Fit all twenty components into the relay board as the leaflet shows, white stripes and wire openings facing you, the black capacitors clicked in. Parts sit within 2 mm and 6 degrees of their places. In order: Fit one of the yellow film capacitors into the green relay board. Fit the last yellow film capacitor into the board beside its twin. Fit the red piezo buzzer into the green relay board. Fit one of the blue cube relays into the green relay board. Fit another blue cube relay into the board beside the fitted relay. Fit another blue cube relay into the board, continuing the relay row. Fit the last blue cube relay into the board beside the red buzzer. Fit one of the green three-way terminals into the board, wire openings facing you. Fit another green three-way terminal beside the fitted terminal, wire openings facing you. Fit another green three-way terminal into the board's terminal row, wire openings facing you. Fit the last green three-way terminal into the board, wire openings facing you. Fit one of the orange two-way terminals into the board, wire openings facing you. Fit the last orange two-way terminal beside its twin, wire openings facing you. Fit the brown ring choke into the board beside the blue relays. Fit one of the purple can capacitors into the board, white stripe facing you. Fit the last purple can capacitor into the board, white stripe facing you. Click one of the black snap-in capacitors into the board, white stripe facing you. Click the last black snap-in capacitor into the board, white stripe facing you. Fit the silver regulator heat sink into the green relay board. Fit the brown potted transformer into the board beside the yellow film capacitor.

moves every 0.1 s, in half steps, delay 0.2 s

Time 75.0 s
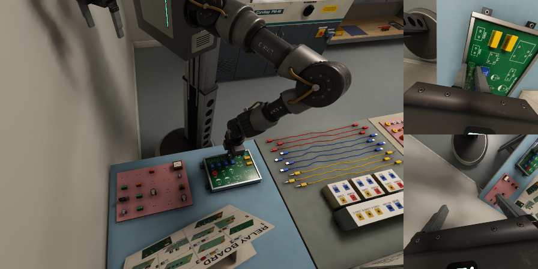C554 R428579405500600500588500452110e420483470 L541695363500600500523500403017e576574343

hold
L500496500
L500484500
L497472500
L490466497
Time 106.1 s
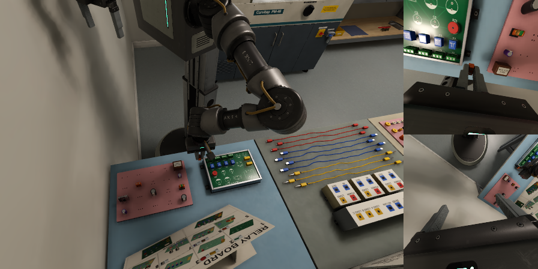C554 R428579405500600500588500452110e420483470 L511686357500600500407500463012e558583332

L609500525500406500500
L610498523500406500500
L610498523500408500500
L603498523500412500500e562444557
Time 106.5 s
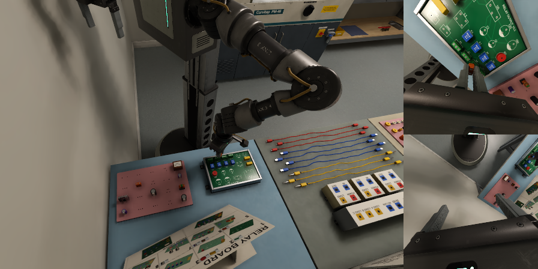C554 R428579405500600500588500452110e420483470 L534686361500600500450500413012e576573343

L592500522500420500500
L575504517499434502500
L560508513500448500500
L541520509500464500500e498496496
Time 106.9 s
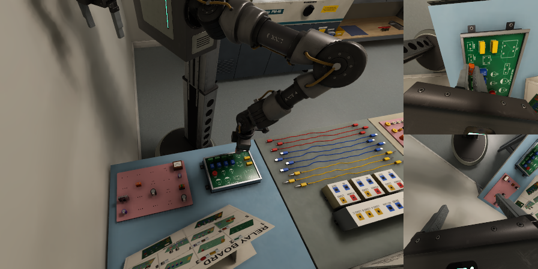C554 R428579405500600500588500452110e420483471 L553686365500600500504500400012e586563353

L525528504500478500500e484512481
L512526501500490500500e481518478
L502516501e488512486
L499506502e493504492
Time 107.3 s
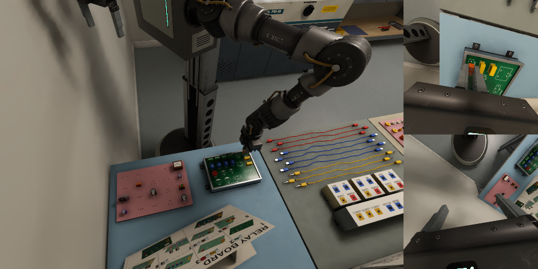C554 R428579405500600500588500452110e420483470 L559691366500600500523500403012e584564351

L499502502
hold
hold
L500500500
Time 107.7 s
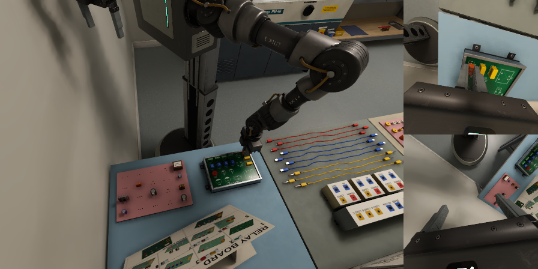C554 R428579405500600500588500452110e420483470 L559692367500600500523500403012e583565350

hold
hold
L502502501
L502504501
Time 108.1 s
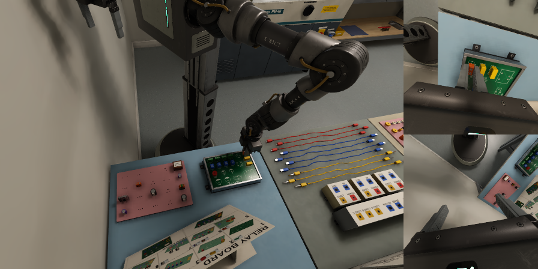C554 R428579405500600500588500452110e420483470 L559692367500600500523500403012e583565350

L500510500
L500512500
L500510500
hold
